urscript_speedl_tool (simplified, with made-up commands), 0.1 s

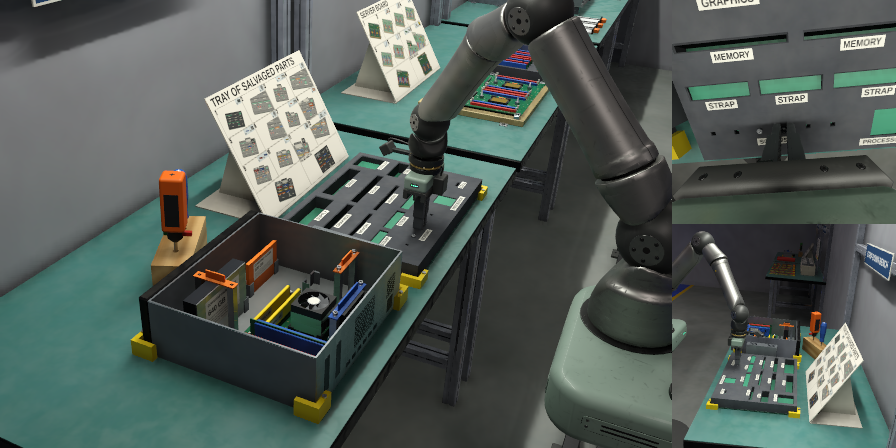R 198 740 1354, 0 100 0, 44 0 90, 8. Base. Camera 800, 2 49 87, 100 -3 0

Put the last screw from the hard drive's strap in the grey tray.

speedl(in_tool([0.003, -0.001, 0.005, 0.00, 0.00, 0.00]), a=5)
rq_move(255)
set_base([0.000, 0.000, 0.00])
